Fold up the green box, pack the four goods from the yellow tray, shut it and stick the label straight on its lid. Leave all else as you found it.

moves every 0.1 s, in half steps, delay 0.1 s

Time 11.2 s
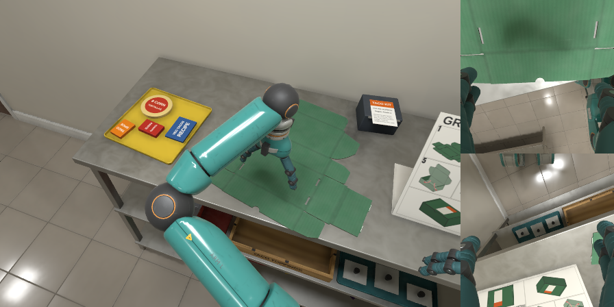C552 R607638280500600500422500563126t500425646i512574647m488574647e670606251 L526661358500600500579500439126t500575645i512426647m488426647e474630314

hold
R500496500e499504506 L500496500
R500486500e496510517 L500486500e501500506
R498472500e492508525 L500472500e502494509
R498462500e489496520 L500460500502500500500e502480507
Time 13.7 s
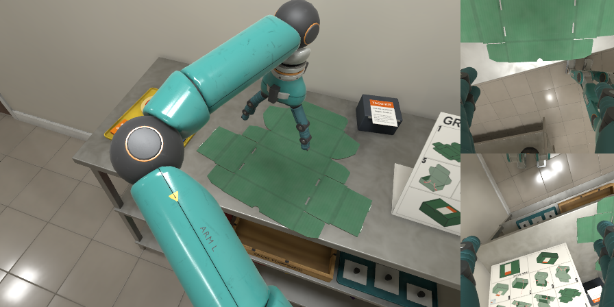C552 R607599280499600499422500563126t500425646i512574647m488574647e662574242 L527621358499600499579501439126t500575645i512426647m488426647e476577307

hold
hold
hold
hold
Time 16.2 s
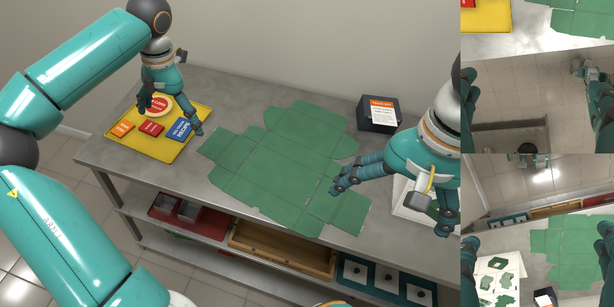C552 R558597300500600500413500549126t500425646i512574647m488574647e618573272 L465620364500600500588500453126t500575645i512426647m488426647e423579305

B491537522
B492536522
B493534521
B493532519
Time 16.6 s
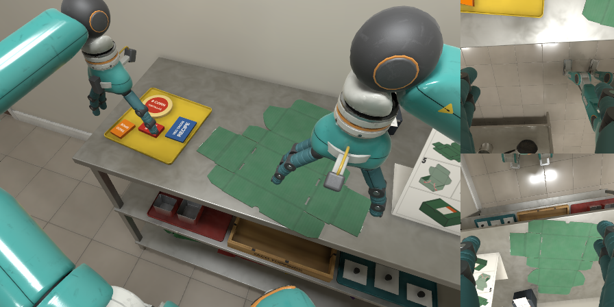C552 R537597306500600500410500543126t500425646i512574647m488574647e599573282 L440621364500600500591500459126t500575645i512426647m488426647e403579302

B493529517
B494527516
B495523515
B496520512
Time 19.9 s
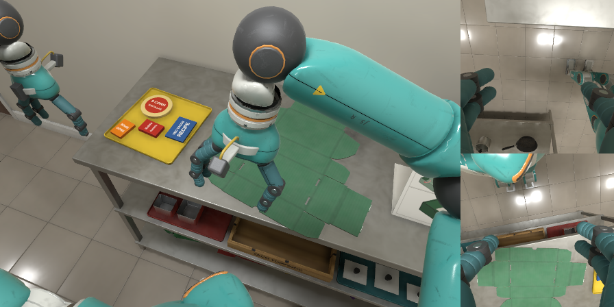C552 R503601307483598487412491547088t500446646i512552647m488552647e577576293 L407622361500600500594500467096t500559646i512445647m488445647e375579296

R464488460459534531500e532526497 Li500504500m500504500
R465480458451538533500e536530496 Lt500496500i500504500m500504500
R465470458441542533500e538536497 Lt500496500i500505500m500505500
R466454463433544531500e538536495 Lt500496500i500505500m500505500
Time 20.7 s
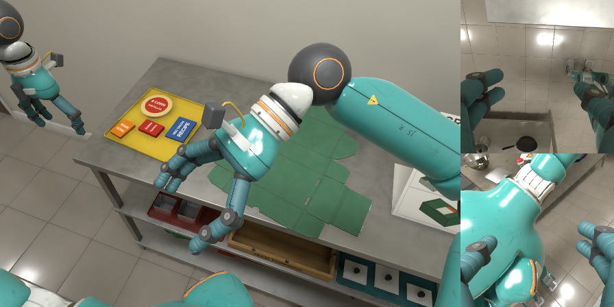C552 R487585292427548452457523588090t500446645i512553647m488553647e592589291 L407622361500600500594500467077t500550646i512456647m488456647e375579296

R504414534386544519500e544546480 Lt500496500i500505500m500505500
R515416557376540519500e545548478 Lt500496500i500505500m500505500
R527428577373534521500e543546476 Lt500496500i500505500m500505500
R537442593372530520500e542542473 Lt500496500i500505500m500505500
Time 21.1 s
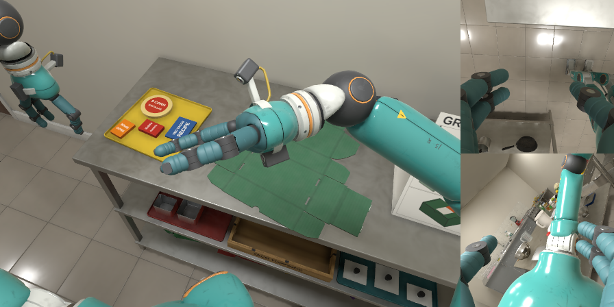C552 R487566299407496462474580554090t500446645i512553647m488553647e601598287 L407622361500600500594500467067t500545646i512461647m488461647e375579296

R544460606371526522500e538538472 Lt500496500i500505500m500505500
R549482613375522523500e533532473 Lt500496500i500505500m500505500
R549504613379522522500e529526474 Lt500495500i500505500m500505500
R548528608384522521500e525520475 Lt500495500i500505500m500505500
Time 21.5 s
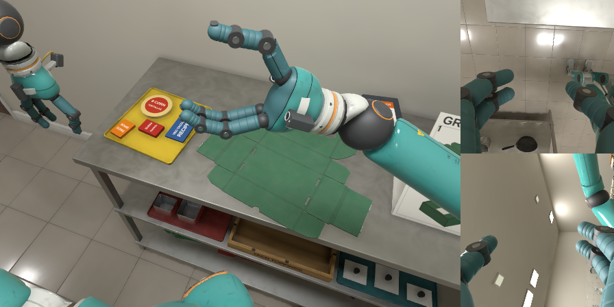C552 R497556321408462504462589475090t500446645i512553647m488553647e609605281 L407622361500600500594500467057t500541646i512467647m488467647e375579296

R544552599393522517500 Lt500495500i500505500m500505500
R537574591399524510500 Lt500495500i500506500m500506500
R534594587404526503500e511498488 Lt500495500i500505500m500505500
R533610576412526497500e506490493 Lt500494500i500505500m500505500
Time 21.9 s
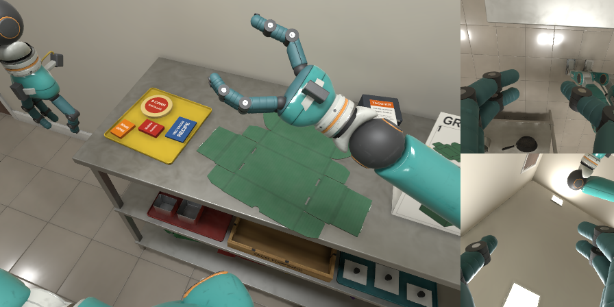C552 R507567344418471549443539428090t500446645i512553647m488553647e614608276 L407622361500600500594500467045t500535646i512473647m488473647e375579296

R537624569416530492500e503488497 Lt500494500i500506500m500506500
R546634563419534486500e500484500 Lt500494500i500506500m500506500
R558640555423536485500e498480501 Lt500494500i500506500m500506500
R573642549428540484500e495480503 Lt500494500i500506500m500506500
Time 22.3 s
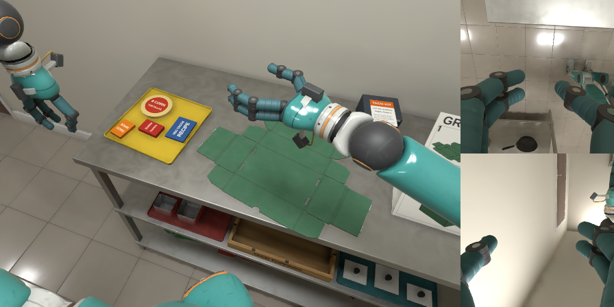C552 R516594360431513571428495431090t500446645i512553647m488553647e614606275 L407622361500600500594500467031t500528646i512479647m488479647e375579296

R583636539432544481500e493478504 Lt500494500i500506500m500506500
R592628529436546482500e492478506 Lt500494500i500506500m500506500
R597614517445546482500e492480506 Lt500494500i500506500m500506500
R601602508451546482500e492482506 Lt500494500i500506500m500506500
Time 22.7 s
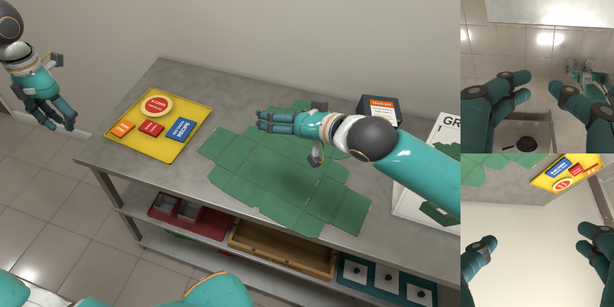C552 R534624367458556571409476465090t500446645i512553647m488553647e613602276 L407622361500600500594500467017t500520646i512486647m488486647e375579296

R597582499457544481500e492482506 Lt500494500i500506500m500506500
R591570491463542483500e492484506 Lt500494500i500506500m500506500
R581556489469538484500e493488504 Lt500494500
R571542487474534488500e493488502 Lt500494499
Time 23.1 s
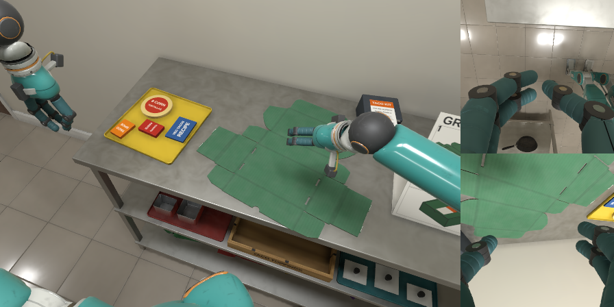C552 R556644367488581557402482504090t500446645i512553647m488553647e612599277 L407622361500600500594500467003t500513646i512493647m488493647e375579296

R559534486480528489500e495490503 Lt500494499
R548526487484522490500e497494503 Lt500493497i500506497m500506497
R535516490489516493500e497496503 Lt500483491i500514493m500514493
R520506495495510497500 Lt500476484i500521488m500521488
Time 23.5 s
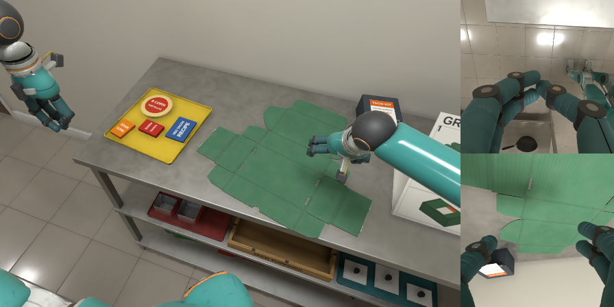C552 R570652363506589544404493527090t500446645i512553647m488553647e611597277 L407622361500600500594500467000t500506645i512496647m488496647e375579296

R507502496497504497500 Lt500483490i500514492m500514492
R500502498 Lt500490495i500508496m500508496
Lt500498499i500502499m500502499
Lt500503501i500498501m500498501
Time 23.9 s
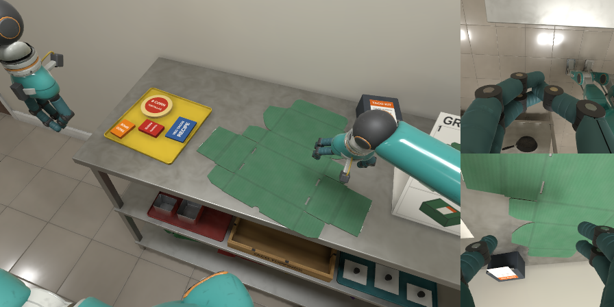C552 R573653362509591541405495532090t500446645i512553647m488553647e611596278 L407622361500600500594500467000t500503643i512499645m488499645e375579296

hold
Lt500502500
L496500501500502500500t500501500
L493502502502504499500
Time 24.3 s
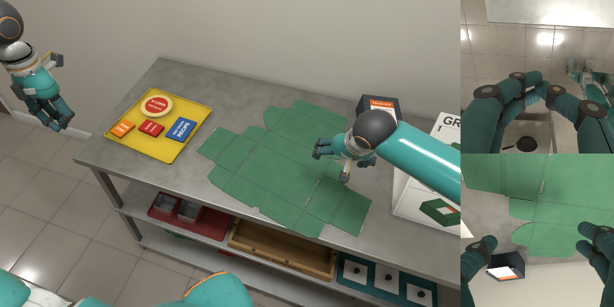C552 R573653362509591541405496531090t500446645i512553647m488553647e611596278 L407622361500600500594500467000t500506644i512497646m488497646e375579296

L489506503502504499500
L487508503502506499500
L483510504503510497500
L480514507505514495500
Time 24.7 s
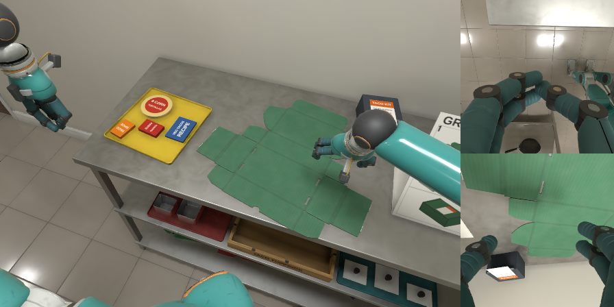C552 R573653362509591541405496531090t500446645i512553647m488553647e611596278 L405623361501600501593500464000t500506644i512498646m488498646e374581295

L479518509505514495500
L481522510505516495500
L481526510507520496500t500499500e483528494
L483532512507524496500e480536497
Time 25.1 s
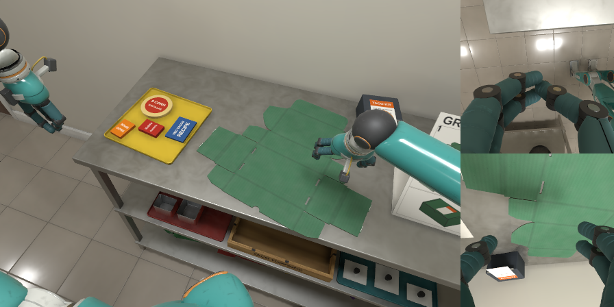C552 R573653362509591541405496531090t500446645i512553647m488553647e611596278 L401627363505600505589498454000t500506644i512498646m488498646e371585293

L488538516507526496500i500501500m500501500e485542504
L495540519508530494500e488544507
L503548521508534494500e489548510
L512550526508536494500e494550517
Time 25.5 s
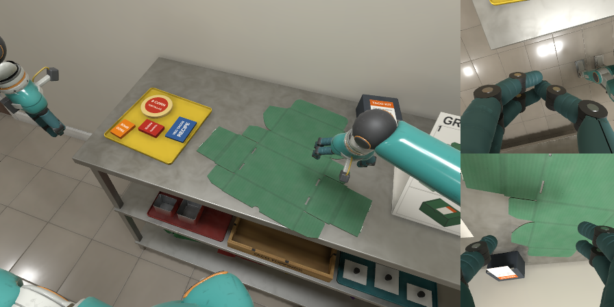C552 R573653362509591541405496531090t500446645i512553647m488553647e611597278 L399635367510599509578497437000t500506644i512498646m488498646e368593293

L524552528510540494500e497548520
Re500502500 L536554531510544494500e504550528
L550554533512550495500e510552533
L563552536513552497500e516550537
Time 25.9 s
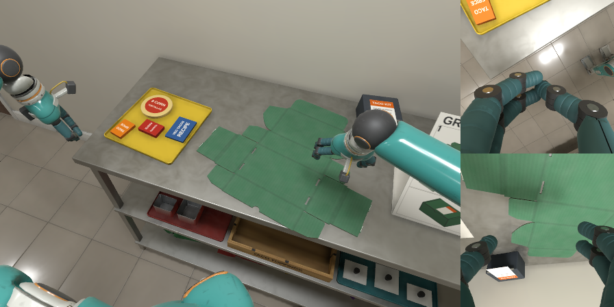C552 R573653362509591541405496531090t500446645i512553647m488553647e611597278 L404646372518598511556499417000t500506644i512498646m488498646e367604298

L573550536515554499500e523544543
L586544535515558499500e529540548
L599542534516562500500e536536554
L607532532518564502500e542526556
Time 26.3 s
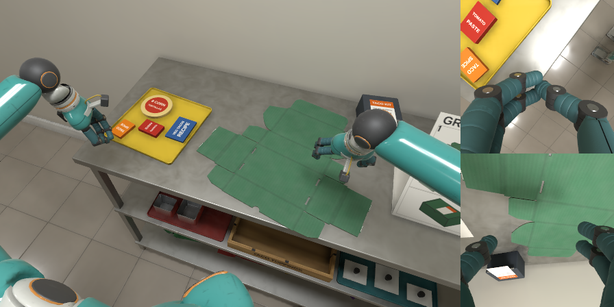C552 R573653362509591541405496531090t500446645i512553647m488553647e611597278 L420657380524596511518507402000t500506644i512498646m488498646e373614308

L615522528519566505500e548518557
L620518523521566505500e554512558
L623512520523566508500e558504555
L624504516524568510500e563494554
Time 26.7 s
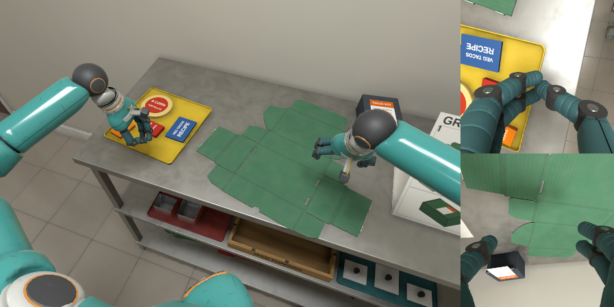C552 R573653362510591541405496531090t500446645i512553647m488553647e611597278 L445663386527595512470521407000t500506644i512498646m488498646e383618320

L619496511526568512500e564488551
L612496505526564512500e562484548
L609488500525562514500e562476542
L604486497525560516500e563470538
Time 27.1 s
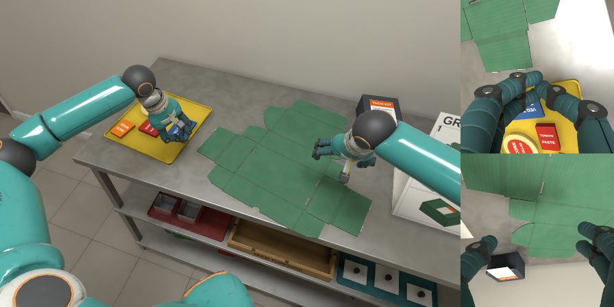C552 R573653362509591541405496531090t500446645i512553647m488553647e611597278 L471662388527595517427531439000t500506644i512498646m488498646e397616331

R500498500 L596482497527558517500e562466532
L586486494525554516500e557466526
L576482492525550516500e554464522
L566484491522546518500e552466517
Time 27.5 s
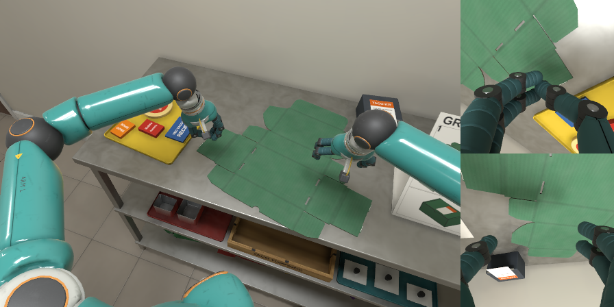C552 R573653362510591541405496531090t500446645i512553647m488553647e611597278 L492659387524594524406528482000t500506644i512498646m488498646e411609338

L557482493520542517500e546466513
L551482492519536515500e543468510
L543486494517530514500e535472507
L534486496516526512500e530472503
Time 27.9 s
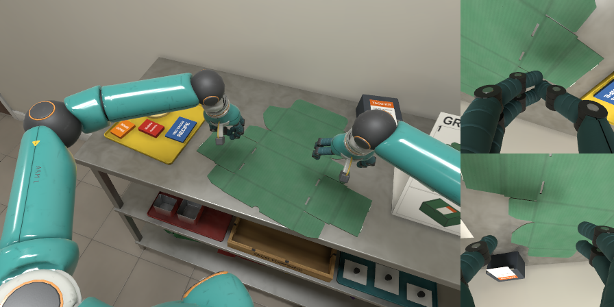C552 R573653362509591541405496531090t500446645i512553647m488553647e611597278 L504656385521593532403516516000t500506644i512498646m488498646e421602341

L526490496512522511500e524478502
L519492497508516508500e518484502
L515494497507510506500e512490501
L507498498503506503500e506496501
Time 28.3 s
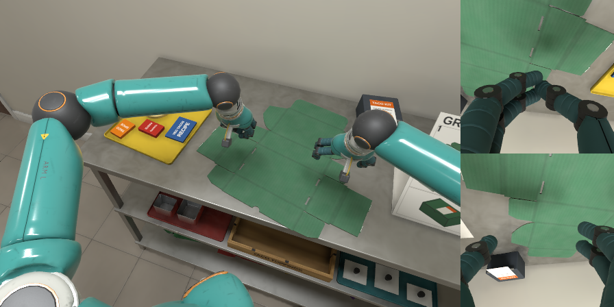C552 R573653362509591541405496531090t500446645i512553647m488553647e611597278 L510653384519591537406506533000t500506644i512498646m488498646e427597342

hold
hold
hold
hold
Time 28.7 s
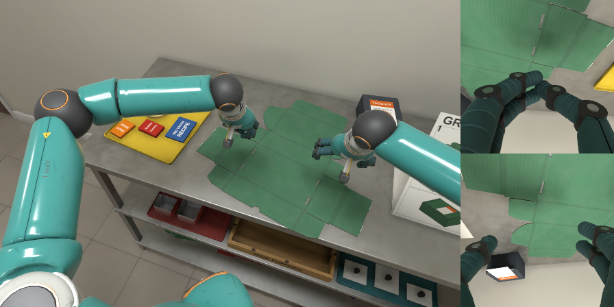C552 R573653362509591541405496531090t500446645i512553647m488553647e611597278 L511653384519591538407505536000t500506644i512498646m488498646e428596342

R519546515496508509500 L493532544506508493500
R536592531491518518500 L487562587513518489500
R544616538490522522500 L480582608515522487500
R540602539493520519500e488556514 L482574607516524485500
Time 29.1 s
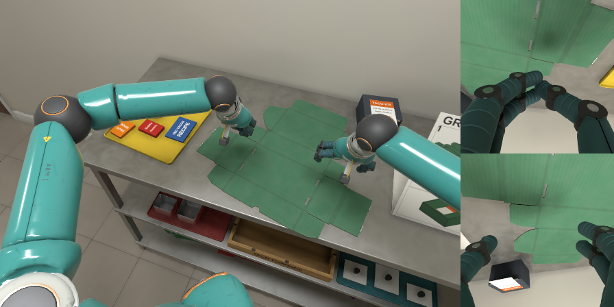C552 R576663365506592538408490538090t500446645i512553647m488553647e611603279 L510659392525588540409507541000t500506644i512498646m488498646e426602342

R534592531495516513500 L481574604518522486500
R525576525499508506500 L482572599518520486500
R515564516 L490576582513516489500
R506546510500500500500 L500572560508510494500
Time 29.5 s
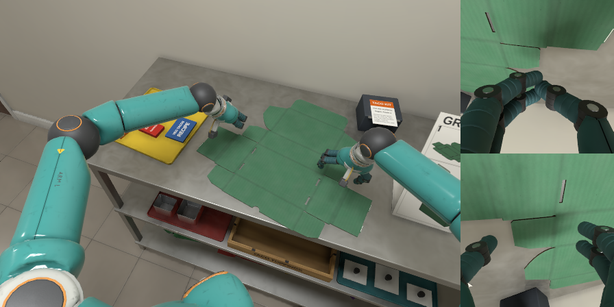C552 R584683371500594534414483548090t500446645i512553647m488553647e608614282 L507675415541580544418511556000t500506644i512498646m488498646e426615343

R501524504 L506562534505504497500
L504548515
L503528505
Rt500501501 L501510502
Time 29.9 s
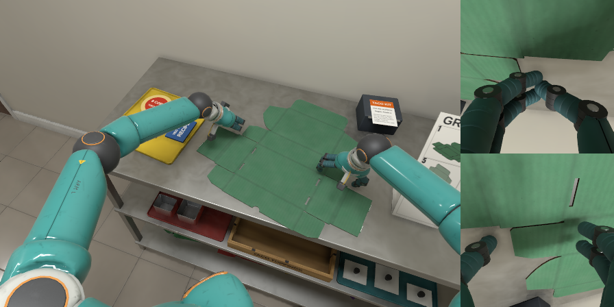C552 R584688373501594534414483548090t500445645i512553647m488553647e606618283 L508688423545577545421511560000t500506644i512498646m488498646e433626342

Lt500499500
hold
hold
L500504502
L500508502
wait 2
R497508495499500504500 L506506493497500503500e503492503
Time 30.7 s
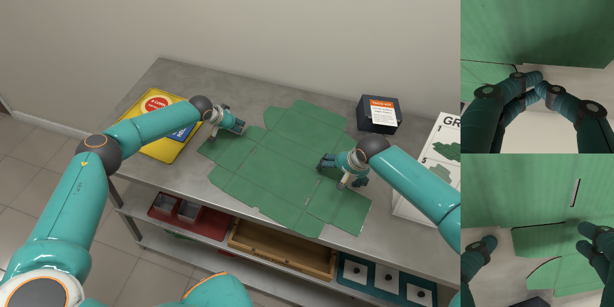C552 R584688373502594534414484548090t500446646i512553647m488553647e606618284 L508689423545577545421511560000t500506644i512498646m488498646e433627342

R494508492497500505500 L510506484495500505500e503488503
R493506488495502505500 L514506477493500504500e503490503
R491506485495500505500 L512504474491500504500
R491506477492496506500 L501504461484496508500
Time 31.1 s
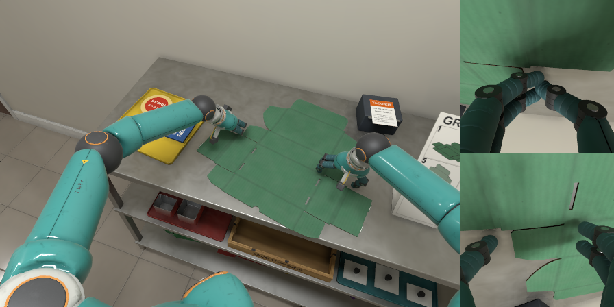C552 R584688372501595531414485549090t500446646i512553647m488553647e606617284 L510689420544579543421511560000t500506644i512499645m488498646e434625342

R492506467490494506500 L488506448476492513500
R493506463488492505500 L480506439473490516500t500500499i500499500
R491506463488492507500 L478506437474490514500
R492506465488492505500 L478506437481490510500
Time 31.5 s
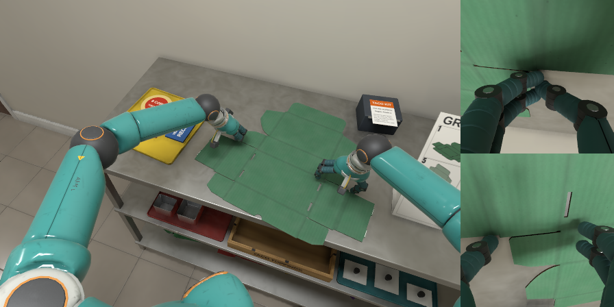C552 R582688366498597525412486546089t500447646i512553647m488553647e608617282 L508689411535587534417512555000t500506644i512499645m488498646e432621343

R491506463486490505500 L479506435491490504500t500499500e460478494
R491506463486490505500 L475506434495490503500e452478492
R490506465488490505500t500499500 L475506434496490501500
R490506465491490504500 L477506435496490501500
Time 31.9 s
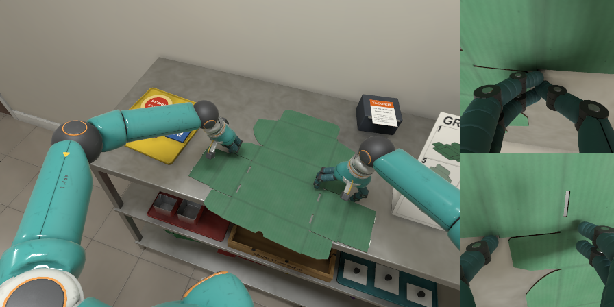C552 R580688359494598516410487541089t500446646i512553647m488553647e609617281 L503689398529591529413513547000t500506644i512498645m488498646e424616342

R491506463493490502500 L479506435498490501500i500499501
R491506463493490502500e514492487 L479506435498490501500
R490506467493492502500 L480506439498490500500
R493504478 L485506459
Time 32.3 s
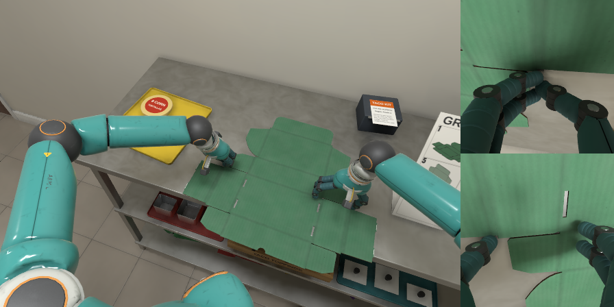C552 R578688352491599511407488534090t500446646i512553647m488553647e612616278 L498689384527592530410513541000t500506644i512498645m488498646e416614340

hold
Rt500501500
hold
R500502498 L500504500
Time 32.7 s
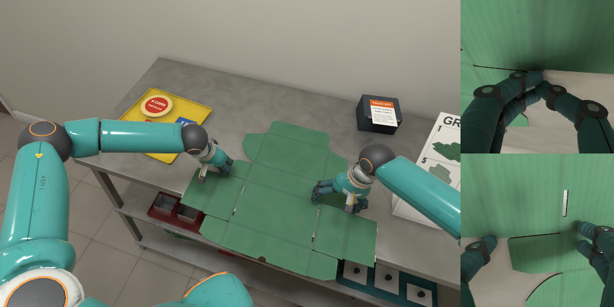C552 R577688349491599509406489533090t500446646i512553647m488553647e612615278 L496689380526591531409513538000t500506644i512498645m488498646e412614339

R502490500 L498486510498498501500
R501478502 L497470522495496497500
R494470499502498500500 L500468527483482486500
R484474488502498499500 L499484520469468476500
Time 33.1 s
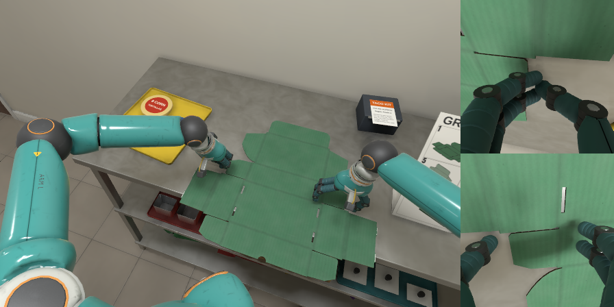C552 R577685350491599509406488533089t500446646i512553647m488553647e613614277 L496685383527592528408516535000t500506644i512497646m488498646e412612339

R471482474503500497500 L502496517462462470500
R459488465505502497500 L504500517461462468500i500501500
R451496457505502495500 L504504517460462470500
R449500455505500495500 L503504515462462470500e499524498
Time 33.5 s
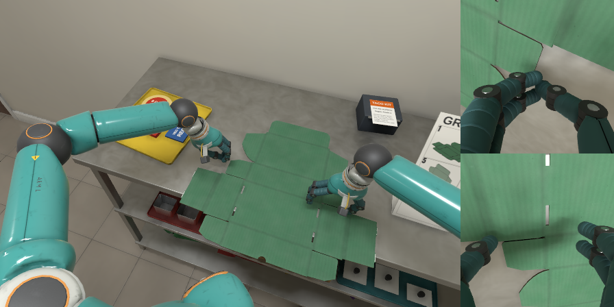C552 R570682344493599512406489533089t500446646i512553647m488553647e614611276 L497684386541590512409541501000t500506644i512498646m488498646e411615338

R448500452505500495500 L503504515462462470500e497524495
R446500452505500495500 L502504517462460468500e495530495
R446504452505500497500 L503506515461462468500
R446504450505500497500 L503506513460462470500
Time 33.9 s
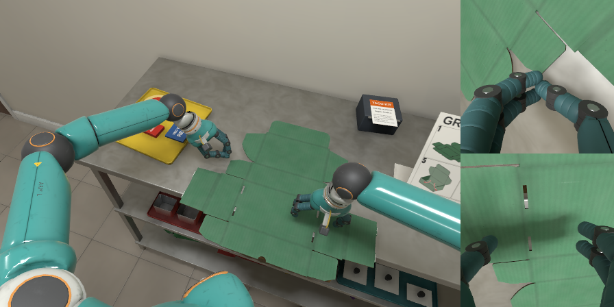C552 R558681334497599517406492532089t500446646i512553647m488553647e615610275 L498684389559581501425554462000t500506644i512498646m488498646e411621338

R446502450505500495500 L503504513462462470500
R446502452505500495500e481496520 L503504513462462470500
R446504452505500495500 L501506513462462468500
R448502452505500495500 L503504513462462468500
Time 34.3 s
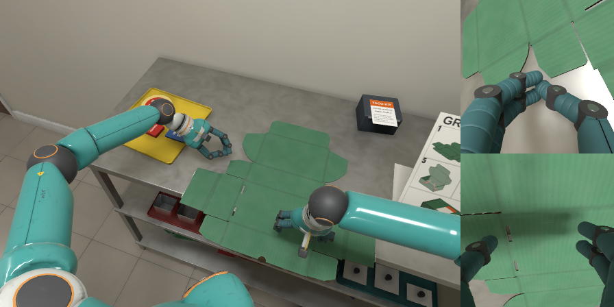C552 R547682324500598521406493532089t500446646i512553647m488553647e612610278 L499684392575566498453551428000t500506644i512498646m488498646e410629336

R449504455505500495500 L503506513462462470500
R453506458505500495500 L505504514462460470500
R463514466 L505506514462460470500
R473520475502500499500 L507506514461462468500
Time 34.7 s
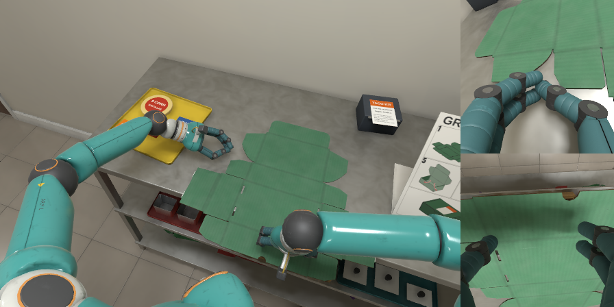C552 R536683315504597525405496532089t500446646i512553647m488553647e606611284 L500685395587548506487534407000t500506644i512498646m488498646e408637333

R485528486 L509506513462462468500e496554474
R492534492 L509508513464464471500e499558471
R499538498 L517514516473472477500e515550481
R500538500 L521520524483482486500e531540493
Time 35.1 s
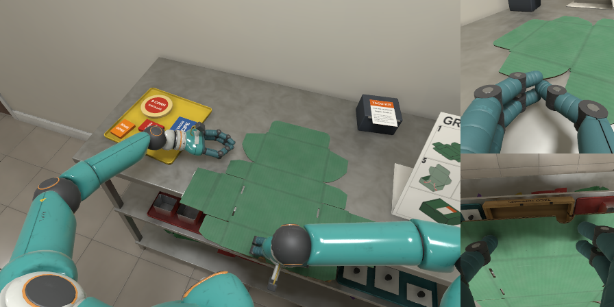C552 R533689312505596526405496532089t500446646i512553647m488553647e603616286 L502686398593532519518506402000t500506644i512498646m488498646e407647328

R500538502 L515514516493492494500e525524498
R500536500 L509508504
R500520500 L523500499
L545506494
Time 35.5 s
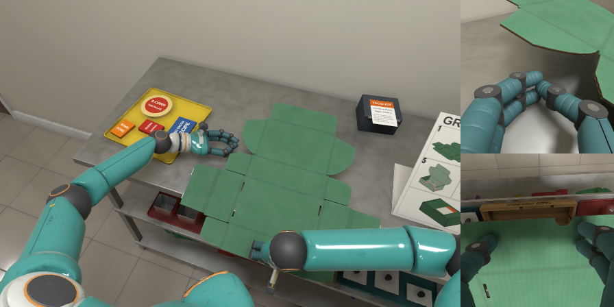C552 R533696312505596526405496532090t500446646i512553647m488553647e602621286 L505688401593529523524500403000t500506644i512498646m488498646e412653327

L557504495
L556502497
L535502498
Rt500499500
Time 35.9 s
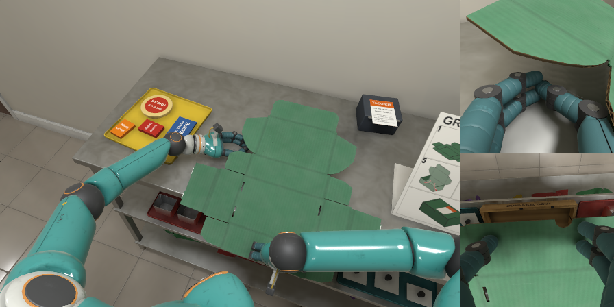C552 R533697312505596526405496532089t500446646i512553647m488553647e602622286 L516689400593529522523500403000t500506644i512498646m488498646e418654328

hold
hold
hold
R500474500
